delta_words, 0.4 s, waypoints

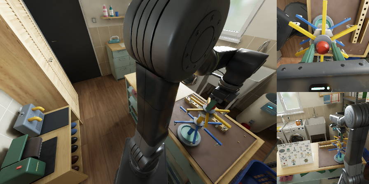R 361 369 303, 0 100 0, 82 0 58, 45. Base. Camera 712, 0 68 74, 100 0 0

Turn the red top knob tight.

R right 0 ccw 24 close 15 B500500500
